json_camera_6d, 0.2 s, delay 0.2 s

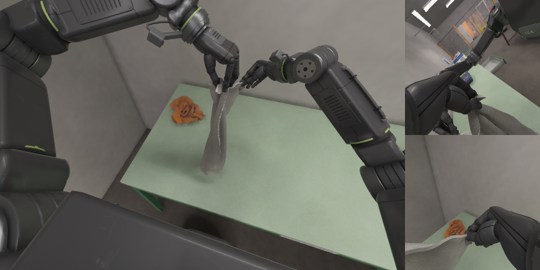R 137 -172 527, -63 41 65, 4 -83 56, 0, tips 12 37 105, 19 42 105, 4 44 106, -10 38 102, -23 40 91. L 49 -114 372, 17 63 75, -91 -20 37, 2, tips 14 -29 106, 18 -44 106, 4 -43 106, -11 -39 103, -23 -40 92. Base. Head 17 54. Camera 1585, 0 -58 -81
{"right": {"position": [0.137, -0.172, 0.527], "rotation": [-0.774, -0.379, -0.507, 0.038, -0.827, 0.561], "gripper": 0.000, "thumb": [0.012, 0.037, 0.105], "index": [0.019, 0.042, 0.105], "middle": [0.004, 0.044, 0.106], "ring": [-0.010, 0.038, 0.102], "little": [-0.023, 0.040, 0.091]}, "left": {"position": [0.049, -0.114, 0.372], "rotation": [-0.383, 0.748, -0.542, -0.908, -0.196, 0.371], "gripper": 0.002, "thumb": [0.014, -0.029, 0.106], "index": [0.018, -0.044, 0.106], "middle": [0.004, -0.043, 0.106], "ring": [-0.011, -0.039, 0.103], "little": [-0.023, -0.040, 0.092]}, "base": [0.000, 0.000, 0.000], "head": [0.299, 0.948]}

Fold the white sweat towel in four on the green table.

{"right": {"position": [0.148, -0.192, 0.509], "rotation": [-0.851, -0.143, -0.506, -0.186, -0.818, 0.544], "gripper": 0.000, "thumb": [0.019, 0.074, 0.080], "index": [0.014, 0.019, 0.093], "middle": [0.004, 0.031, 0.100], "ring": [-0.010, 0.038, 0.102], "little": [-0.023, 0.040, 0.091]}, "left": {"position": [0.059, -0.100, 0.365], "rotation": [-0.363, 0.755, -0.546, -0.919, -0.195, 0.342], "gripper": 0.000, "thumb": [0.019, -0.071, 0.080], "index": [0.015, -0.019, 0.093], "middle": [0.004, -0.029, 0.098], "ring": [-0.010, -0.038, 0.102], "little": [-0.023, -0.040, 0.092]}, "base": [0.000, 0.000, 0.000], "head": [0.298, 0.948]}
